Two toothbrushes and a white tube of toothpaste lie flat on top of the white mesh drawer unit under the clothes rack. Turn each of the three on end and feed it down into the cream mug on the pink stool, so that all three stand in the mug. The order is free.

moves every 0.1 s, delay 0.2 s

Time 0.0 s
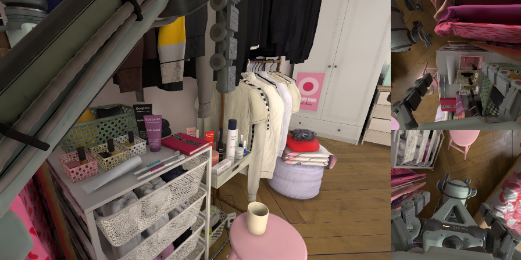C520 R519510294500600500588500453116e582465239 L420528354500600500412500547116e491480309 E528520

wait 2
R500501500
Re502495501 L500501500e501496501
Re503492501 Le502493502
Re503490501 Le503492502
Re503489501 Le503492503
Re504487502 Le503490503
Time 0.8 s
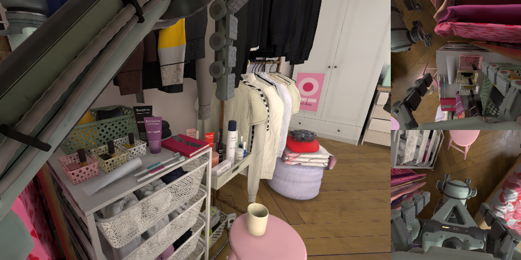C520 R519512294500600500588500453116e583465239 L420530354500600500412500547116e492480309 E528520

Re504486502 Le503488503
Re504485502 Le503487503
Re504484503 Le503487504
Re504484504 Le503487504
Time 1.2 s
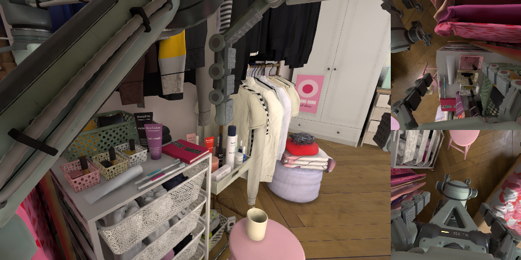C520 R519519294500600500588500453116e584466240 L420537354500600500412500547116e493482310 E528520

Re504484504 Le503487504
Re503484504 Le503487504
Re503484504 Le503487504
Re503484504 Le502487504
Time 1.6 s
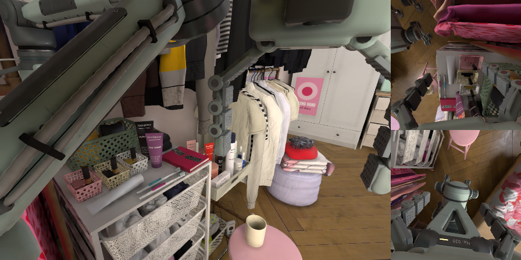C520 R519528294500600500588500453116e586468241 L420546354500600500412500547116e494485312 E528520

Re502484504 Le502487504
Re502484504 Le502487505
Re502483505 L500500500e501487505
Re501484505 Le501487504
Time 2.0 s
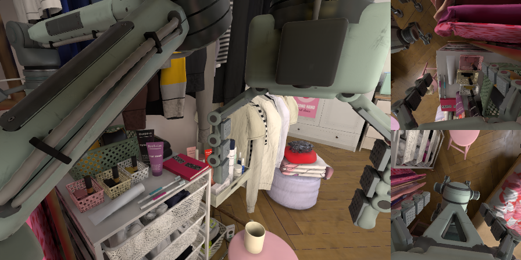C520 R519537294500600500588500453116e587470243 L420554354500600500412500547116e495488314 E528520

Re501487504 Le501490503
R500499500e501490503 L500499500e501492503
Re500493502 Le500494502
hold
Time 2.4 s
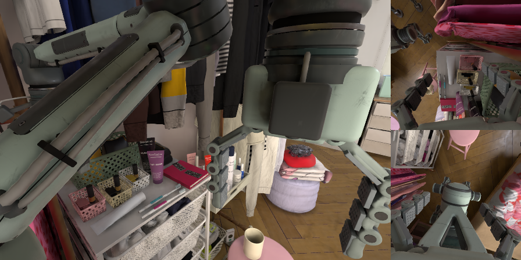C520 R519545294500600500588500453116e588471245 L420563354500600500412500547116e496491316 E528520

Re500497501 Le500497501
hold
hold
hold
